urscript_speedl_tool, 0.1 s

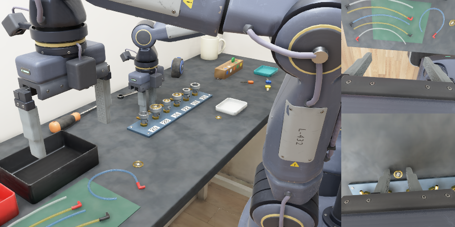R -68 448 940, 0 100 0, 58 0 81, 33. L -140 245 436, 0 100 0, 59 0 81, 110. Camera 465, 0 45 89, 100 0 0

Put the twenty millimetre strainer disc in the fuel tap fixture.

speedl(in_tool([0.001, 0.001, 0.014, 0.00, 0.00, 0.00]), a=5) # right
rq_move(188) # right
speedl(in_tool([0.000, 0.000, 0.000, 0.00, 0.00, 0.00]), a=5) # left
rq_move(0) # left
